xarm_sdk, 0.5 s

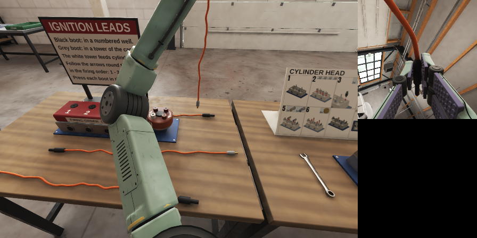R 801 -116 721, 67 -44 60, -50 34 80, 11. Base. Camera 240 9 502, 76 8 -65, 11 -99 0
arm.set_servo_cartesian([800.6, -116.1, 720.6, 52.9, 0.3, 56.5])
arm.set_gripper_position(81)
base.move(0.0, 0.0, 0.0)

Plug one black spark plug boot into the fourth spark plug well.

arm.set_servo_cartesian([800.5, -116.1, 720.7, 52.9, 0.2, 56.5])
arm.set_gripper_position(2)
base.move(0.0, -0.2, 0.0)
